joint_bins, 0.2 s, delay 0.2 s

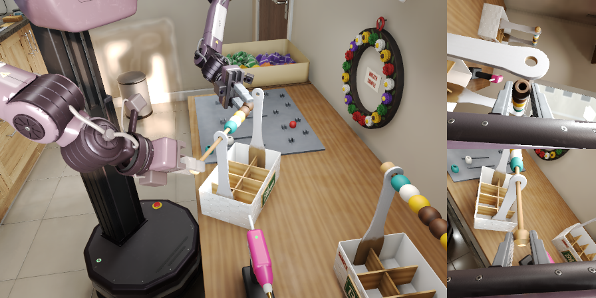R joints 69 64 -92 85 -34 32 9, 549 -229 271, 24 74 -63, 88 10 46, 23. L joints 39 49 -99 104 43 -9 -34, 513 56 265, 82 -55 -13, 17 2 98, 27. Torso joints 887. Base. Camera 874 -604 656, -46 68 -57, 85 53 -5

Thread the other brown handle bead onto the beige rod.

128 128 128 128 128 128 128 31 132 120 124 125 131 122 127 53 128 128 128 128
